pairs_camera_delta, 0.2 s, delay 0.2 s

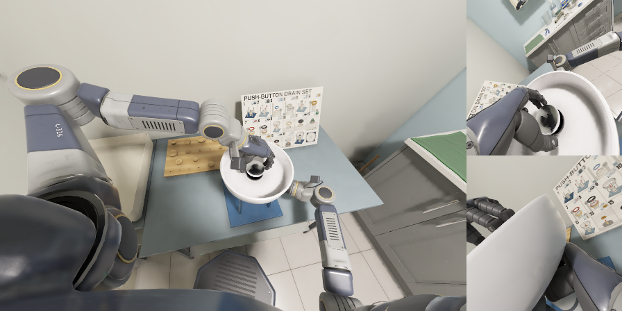R 79 98 587, -97 25 -2, -21 -77 61, 14, tips 15 27 124, 15 67 125, 7 45 62, -10 43 56, -22 42 51. L 71 39 513, 0 62 79, -97 19 -15, 65, tips 15 -6 125, 24 -87 126, 6 -87 126, -10 -40 66, -21 -39 59. Base. Head 13 52. Camera 660, 0 -62 -79

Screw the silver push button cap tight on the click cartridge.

R: position x=-1 y=+0 z=+0 rotation rx=+0.0 ry=+0.1 rz=+0.0 grip=-13 thumb thumb_x=+4 thumb_y=+35 thumb_z=-14 index index_x=+6 index_y=-36 index_z=-17 middle middle_x=+0 middle_y=+0 middle_z=+0 ring ring_x=+0 ring_y=+0 ring_z=+0 little little_x=+0 little_y=+0 little_z=+0 | L: position x=+1 y=+0 z=-1 rotation rx=-0.3 ry=-12.5 rz=-16.4 grip=-9 thumb thumb_x=+0 thumb_y=-5 thumb_z=+0 index index_x=+0 index_y=+6 index_z=+0 middle middle_x=+0 middle_y=+5 middle_z=+0 ring ring_x=+0 ring_y=+0 ring_z=+1 little little_x=+0 little_y=+0 little_z=+1 | base forward=+0 left=+0 turn_left=+0.0
